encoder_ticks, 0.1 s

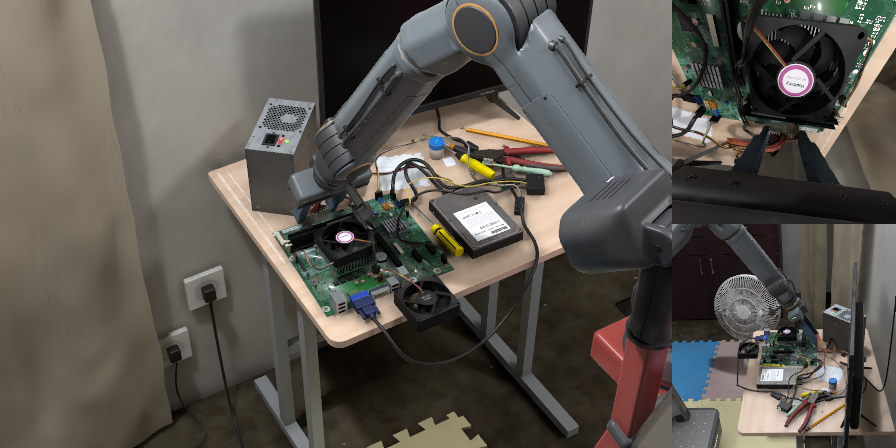R joints -21 42 106 -75 13 94, 768 192 33, 52 -3 -85, 5 100 -1, 50. Torso joints 456. Camera -564 814 1312, 67 -33 -67, -48 -88 -4
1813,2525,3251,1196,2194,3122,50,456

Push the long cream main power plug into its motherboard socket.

1816,2537,3247,1204,2186,3115,40,455
